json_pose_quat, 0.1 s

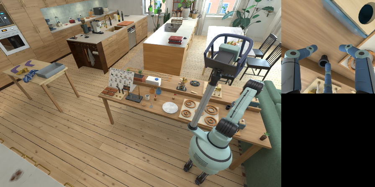R 539 68 116, 0 0 -100, -56 83 0, 66, tips 0 -41 146, 36 21 146, -36 20 146. Base. Camera -851 -57 1236, 43 61 -66, 79 -61 -5
{"arm": {"position": [0.539, 0.068, 0.116], "rotation": [0.002, 0.291, -0.957, 0.002], "gripper": 0.066, "thumb": [0.000, -0.041, 0.146], "index": [0.036, 0.021, 0.146], "middle": [-0.036, 0.020, 0.146]}, "base": [0.000, 0.000, 0.000]}

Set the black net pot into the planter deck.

{"arm": {"position": [0.571, 0.110, 0.105], "rotation": [-0.004, 0.357, -0.934, 0.000]}}
